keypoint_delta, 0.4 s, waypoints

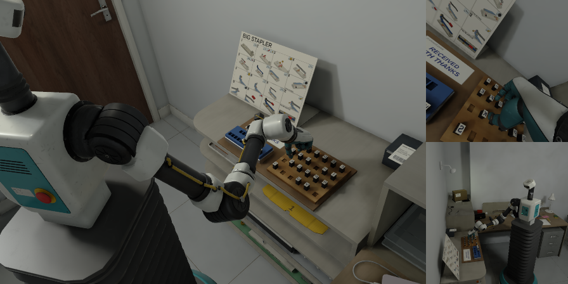R 163 883 872, -1 100 0, 76 0 65, 18, tips 15 24 125, 15 69 126, 6 44 73, -10 40 66, -21 39 59. Base. Camera 965, -10 67 74, 99 15 0

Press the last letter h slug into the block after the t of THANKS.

R578505448504501503496501498t500500500i500500500m500500500r500499498l500500500 B500500500
